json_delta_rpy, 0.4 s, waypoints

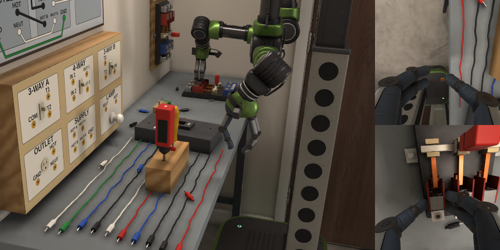R 390 -243 903, 0 9 -100, -2 100 9, 27, tips 0 -24 146, 12 20 146, -12 20 146. L 109 510 952, 0 6 -100, 99 -13 -1, 25, tips 0 21 146, 12 -20 147, -12 -21 147. Base. Camera -35 1703 1492, 22 -90 -38, -97 -25 4

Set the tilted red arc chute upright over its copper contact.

{"right": {"position": {"x": -0.3, "y": 0.0, "z": 26.0}, "rotation": {"roll": -0.1, "pitch": 0.0, "yaw": 0.0}, "grip": 0.25, "thumb": {"thumb_x": 0.0, "thumb_y": 0.5, "thumb_z": -0.1}, "index": {"index_x": 0.0, "index_y": 2.8, "index_z": 0.7}, "middle": {"middle_x": 0.0, "middle_y": 2.8, "middle_z": 0.7}}, "left": {"position": {"x": 0.2, "y": 0.1, "z": -0.1}, "thumb": {"thumb_x": 0.0, "thumb_y": 0.9, "thumb_z": 0.0}, "index": {"index_x": 0.0, "index_y": -0.1, "index_z": 0.0}, "middle": {"middle_x": 0.0, "middle_y": -0.1, "middle_z": -0.1}}, "base": {"forward": -0.1, "left": -0.1, "turn_left": 0.0}}
